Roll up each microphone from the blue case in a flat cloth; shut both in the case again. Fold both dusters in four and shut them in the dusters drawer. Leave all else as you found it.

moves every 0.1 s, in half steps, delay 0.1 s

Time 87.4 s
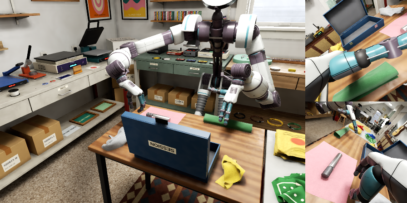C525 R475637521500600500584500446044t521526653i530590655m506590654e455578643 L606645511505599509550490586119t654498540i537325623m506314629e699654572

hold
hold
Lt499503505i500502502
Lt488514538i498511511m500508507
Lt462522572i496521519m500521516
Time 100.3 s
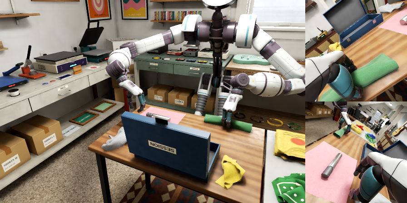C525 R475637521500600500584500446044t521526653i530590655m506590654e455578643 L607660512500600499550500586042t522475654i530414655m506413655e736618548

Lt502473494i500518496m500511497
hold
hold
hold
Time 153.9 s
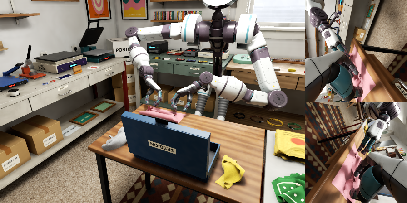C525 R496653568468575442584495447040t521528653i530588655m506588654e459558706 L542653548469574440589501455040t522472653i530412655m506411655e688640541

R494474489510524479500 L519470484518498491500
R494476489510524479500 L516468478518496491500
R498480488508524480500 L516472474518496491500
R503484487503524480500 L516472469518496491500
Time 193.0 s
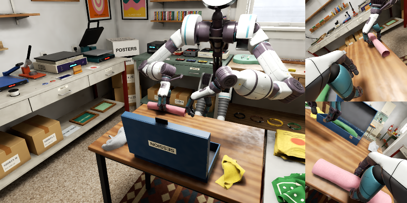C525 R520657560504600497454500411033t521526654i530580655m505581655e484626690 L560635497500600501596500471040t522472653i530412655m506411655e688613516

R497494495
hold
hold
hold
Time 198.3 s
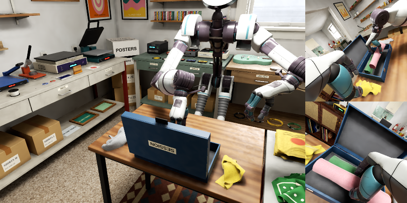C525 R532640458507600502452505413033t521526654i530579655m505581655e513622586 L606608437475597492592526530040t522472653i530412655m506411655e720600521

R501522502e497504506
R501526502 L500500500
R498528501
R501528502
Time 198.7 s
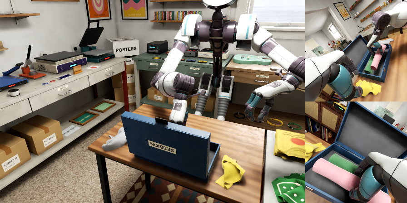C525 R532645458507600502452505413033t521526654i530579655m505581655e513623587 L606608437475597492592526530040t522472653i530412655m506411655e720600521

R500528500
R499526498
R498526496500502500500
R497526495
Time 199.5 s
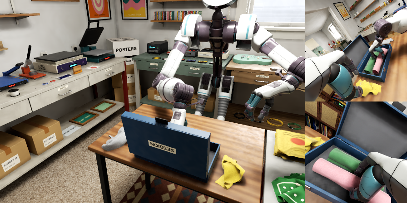C525 R531655457507600502451505413033t521526654i530579655m505581655e515626589 L606608437475597492592526530040t522472653i530412655m506411655e720600521

hold
hold
hold
hold
hold
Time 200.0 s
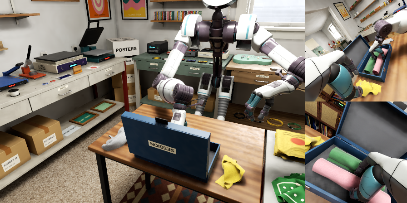C525 R531656456507600502451505413033t521527654i530579655m505581655e516626589 L606608437475597492592526530040t522472653i530412655m506411655e720600521

hold
R500500500
hold
R500502500
R500502500
R500504500
R500506500
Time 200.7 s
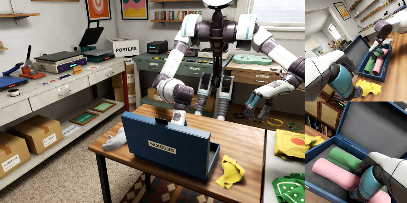C525 R531657456507600502451505413033t521527654i530579655m505581655e516626589 L606608437475597492592526530040t522472653i530412655m506411655e720600521

R500506500
R500506500
R500504500500498500500
R498506501
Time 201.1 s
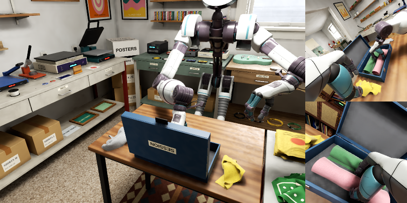C525 R531658456507600502451505413033t521527654i530579655m505581655e516627589 L606608437475597492592526530040t522472653i530412655m506411655e720600521

R498506501
R498506501
R500498500
hold
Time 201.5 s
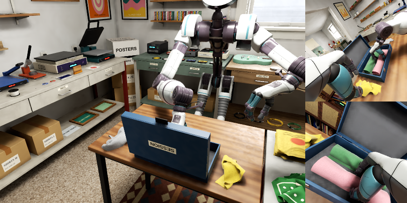C525 R531659456507600502452505412033t522527654i530579655m505581655e516627590 L606608437475597492592526530040t522472653i530412655m506411655e720600521

hold
hold
hold
hold
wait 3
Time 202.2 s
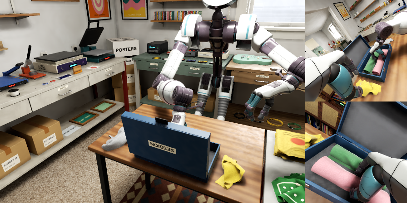C525 R531659456507600502452505413033t522527654i530579655m505581655e516627589 L606608437475597492592526530040t522472653i530412655m506411655e720600521

R500500500
Rt501524494i500488496m501493497
Rt501512498i500500499m501501499
Rt500500499i500510499m500509499
Rt500496500i500512500m500511500
Rt499494500i500511500m500510500
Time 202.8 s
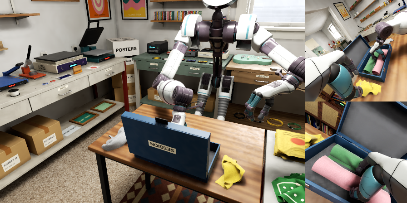C525 R531659457507600502452505413035t522529653i530584655m506585655e516627589 L606608437475597492592526530040t522472653i530412655m506411655e720600521

R500500500i500505500m500507500
Ri500501500m500501500
Ri500499500
hold
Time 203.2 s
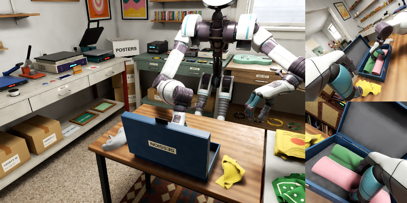C525 R531659456507600502452505413050t521524653i530593655m506594655e516627589 L606608437475597492592526530040t522472653i530412655m506411655e720600521

Rm500499500
R501498502
hold
hold
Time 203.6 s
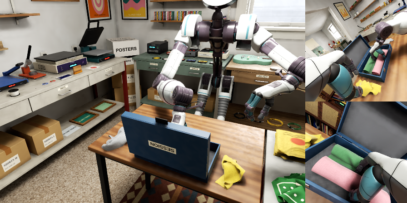C525 R531659457507600502452505413049t521523653i530593655m506593655e516627589 L606608437475597492592526530040t522472653i530412655m506411655e720600521

hold
R500498500
hold
hold
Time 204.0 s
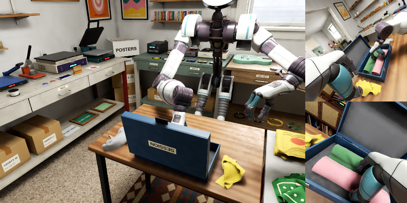C525 R531659457507600502452505413049t521523653i530593655m506593655e516627590 L606608437475597492592526530040t522472653i530412655m506411655e720600521

hold
R500496500
R500492500
R500486500
R500480500
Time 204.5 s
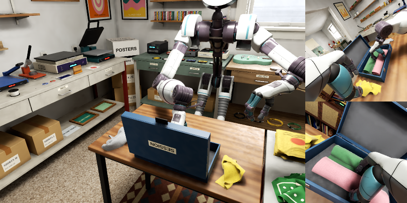C525 R531658457507600502452505413049t521523653i530593655m506593655e516627589 L606608437475597492592526530040t522472653i530412655m506411655e720600521

R500474500
R501472502
R501472502
R501470502
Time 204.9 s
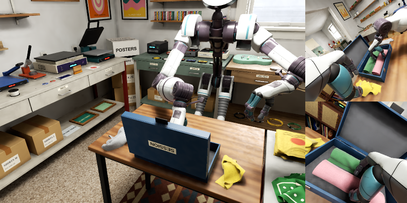C525 R531653457507600502452505413049t521523653i530593655m506593655e515626589 L606608437475597492592526530040t522472653i530412655m506411655e720600521

R501470502
R500470504497500499500
R498472505
R496472509496500502500
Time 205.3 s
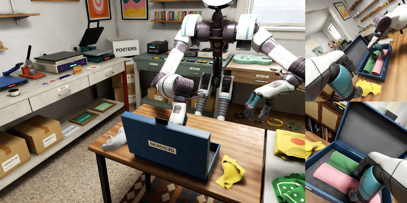C525 R531647458507600501452504413049t521523653i530593655m506593655e514624588 L606608437475597492592526530040t522472653i530412655m506411655e720600521

R497470508
R497472511496500502500
R497474508496500502500
R497478508
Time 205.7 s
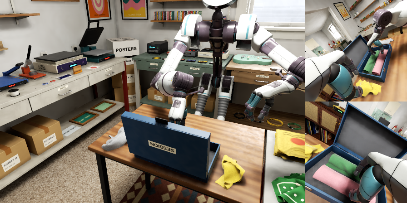C525 R531641459506600498452501412049t521523653i530593655m506592655e513624589 L606608437475597492592526530040t522472653i530412655m506411655e720600521

R498484505
R499490503500500500500
hold
R500498500
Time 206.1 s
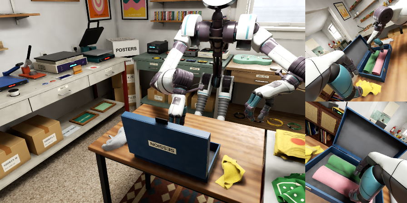C525 R530638460505600498452501412049t521523653i530593655m506592655e512624589 L606608437475597492592526530040t522472653i530412655m506411655e720600521

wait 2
R494498505t500501500i500499500 L490496498500498500500t500495500i500505500m500504500
R487496514499498503500t501506499i500496499m500498499e480498513 L480490497500496500500t500494500i500507500m500506500
R474492527499494503500t500502500i500499500m500498500e468498525 L459482494500490500500
R463488537501490502500t500504500i500498500 L442474492501486497500t500496499i500503499m500501499
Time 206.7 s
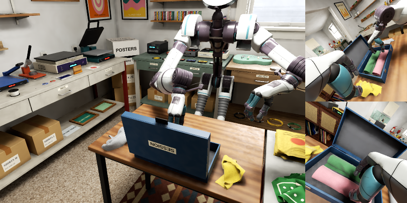C525 R529638461505600498452500412046t521525653i530591654m506592654e510624590 L604607437475597492592526531033t522468653i530416655m506415655e718600520

R451482548501486502500t501508499i500495500m500497500 L423464490501482497500t500491498i500506498m500503499
R445482555501484502500t500499500i500499500m500499500 L415460488501480497500t499500500i500499500m500501500
R443482559501484502500i500502500 L409460486499478498500
R443482559501486502500m500501500 L409458486499478498500t500504501i500497501
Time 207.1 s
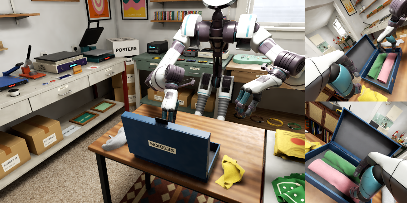C525 R520635470503600498460499408037t522531653i530587654m506589654e501624599 L590601435478597491588524541022t522462652i530421654m506418654e708599514

R443480559501486502500 L410458488499478498500
R442482557503484501500 L412458487499478498500
R442480557503484501500e448482556 L409458486499478498500
R441480555501484502500 L409460486499478498500
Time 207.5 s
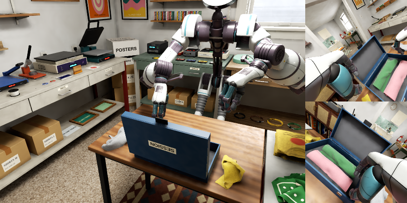C525 R509631482501600499470499405044t521526653i530590654m506590654e492623610 L573592432481597488581523554027t521466653i530418655m506418654e691596507

R438480554501484502500 L409460486499478498500
R438482554502484499500 L409464486499478498500
R437482553502484499500 L409470482501478497500
R437482553500484500500 L408478480500480496500
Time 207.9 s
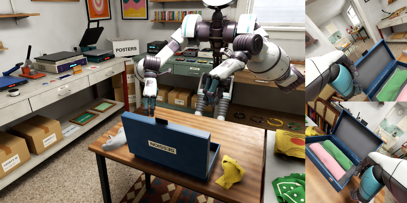C525 R497627493500600499481499402044t521526653i530590654m506590654e482619622 L555584428484598487572521566027t521466653i530418655m506418654e672591501

R434482550500482500500 L408488475502480495500
R434480550500482500500 L408494473503482496500
R434480550502482499500 L406504470504482495500
R434482550502482499500 L407512467506482495500
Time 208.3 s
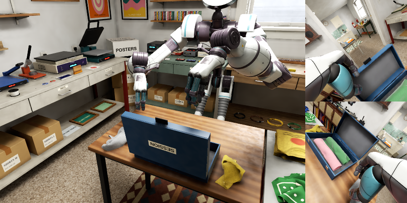C525 R484623503499600499493499400044t521526653i530590654m506590654e475615633 L537581424488598487563517576027t521466653i530418655m506418654e651584499

R434484550502482499500 L407518465506482495500e388446510
R434484547499484498500 L408518466505484493500
R442484544499484498500 L416516469503486494500
R448484538500486500500 L425514473503488496500
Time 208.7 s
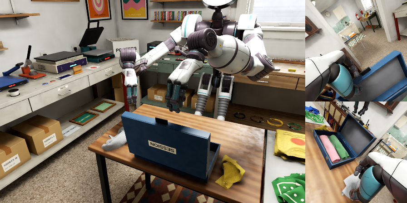C525 R471620513499600500505500400044t521526653i530590654m506590654e469610643 L519584417494599492554510583027t521466653i530418655m506418654e628573501

R463490528500490500500 L449512479501490497500
R478492518500494500500 L469508487499494498500
L487506493500496500500
R499498503
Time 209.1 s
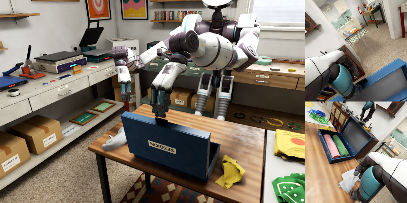C525 R462618519500600499513499401044t521526653i530590654m506590654e466607648 L507586413497600494549507587027t521466653i530418655m506418654e611563506

hold
hold
hold
hold
